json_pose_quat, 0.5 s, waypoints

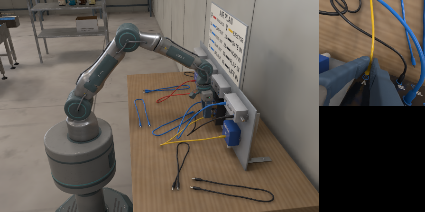R 655 13 889, 11 -10 -99, -11 99 -11, 8. Base. Camera 415 -1222 1663, 0 87 -50, 100 -1 -1
{"arm": {"position": [0.655, 0.013, 0.889], "rotation": [0.052, -0.055, 0.996, -0.052], "gripper": 0.008}, "base": [0.000, 0.000, 0.000]}

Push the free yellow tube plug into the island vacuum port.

{"arm": {"position": [0.658, 0.014, 0.892], "gripper": 0.006}}
